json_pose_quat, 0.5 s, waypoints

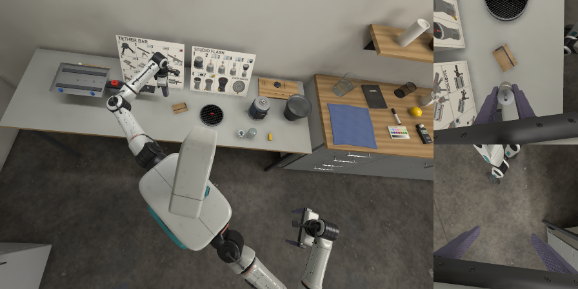R 328 -430 255, 0 0 -100, 90 43 0, 128. L 387 592 171, -1 0 -100, -71 -71 1, 35. Base. Camera 12 -62 1218, 33 17 -93, 71 -69 12
{"right": {"position": [0.328, -0.430, 0.255], "rotation": [0.000, 0.534, 0.845, 0.001], "gripper": 0.128}, "left": {"position": [0.387, 0.592, 0.171], "rotation": [0.002, 0.924, -0.383, -0.004], "gripper": 0.035}, "base": [0.000, 0.000, 0.000]}

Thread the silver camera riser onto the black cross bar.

{"left": {"position": [0.347, 0.681, 0.175], "rotation": [0.003, 0.998, -0.067, -0.003], "gripper": 0.025}}
